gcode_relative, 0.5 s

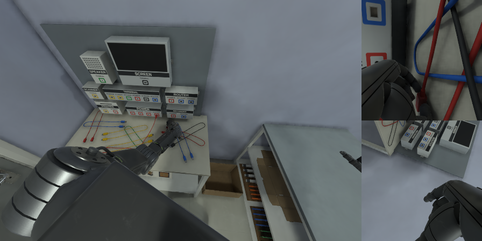R 500 -361 1253, 90 -8 -42, 9 100 0, 61, tips 13 -11 103, 13 89 104, 5 37 63, -9 34 56, -18 33 50. L 551 402 851, -12 64 -76, -98 -19 -1, 10, tips 14 -24 90, 14 -56 91, 6 -36 62, -9 -34 55, -18 -33 50. Base. Head 30 50. Camera 118 36 1598, 56 32 -76, 50 -87 0

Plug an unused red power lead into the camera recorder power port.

T1 G91 G1 X0.4 Y-0.1 Z-0.2 A0.0 B0.0 C0.0 S60.8
T2 G91 G1 X1.8 Y0.2 Z2.6 A0.0 B0.0 C0.0 S3.6
T2 M100 (thumb) 0.1 -4.3 0.4
T2 M100 (index) -0.2 4.5 0.5
